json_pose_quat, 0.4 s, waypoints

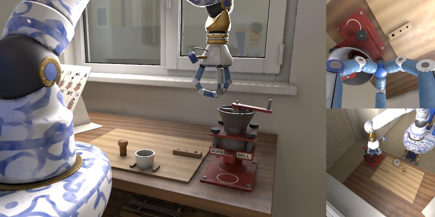R 514 -202 207, 0 1 -100, 86 52 0, 14, tips 0 -15 131, 14 8 131, -13 7 131. Camera -244 -387 352, 89 41 -23, 42 -91 0
{"arm": {"position": [0.514, -0.202, 0.207], "rotation": [0.002, -0.492, -0.871, -0.002], "gripper": 0.014, "thumb": [0.000, -0.015, 0.131], "index": [0.014, 0.008, 0.131], "middle": [-0.013, 0.007, 0.131]}}

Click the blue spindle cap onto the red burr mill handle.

{"arm": {"position": [0.503, -0.268, 0.210], "rotation": [0.001, -0.492, -0.870, 0.000], "gripper": 0.000, "thumb": [0.000, -0.003, 0.123], "index": [-0.004, -0.002, 0.117], "middle": [0.005, -0.002, 0.117]}}
